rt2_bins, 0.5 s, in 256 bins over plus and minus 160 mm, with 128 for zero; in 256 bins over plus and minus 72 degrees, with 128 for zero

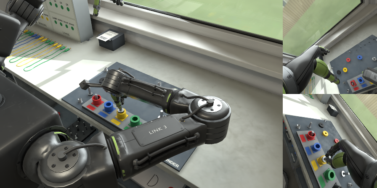R 405 -3 96, 3 3 -100, 82 58 4, 2, tips 15 37 124, 24 52 125, 6 56 125, -10 43 56, -22 42 51. L 490 85 425, 0 0 -100, -100 0 0, 96, tips 15 12 123, 21 -106 124, 4 -106 125, -13 -107 122, -28 -104 102. Base. Camera -62 -485 709, 59 48 -65, 61 -79 -2

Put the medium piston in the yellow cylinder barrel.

0 128 128 124 128 128 128 255 128 128 128 128 128 128 128 128 128 128 128 128 128 128 128 128 128 128 128 128 128 0 128 128 128 128 128 128 128 128 128 128 128 128 128 128 128 128 128 128
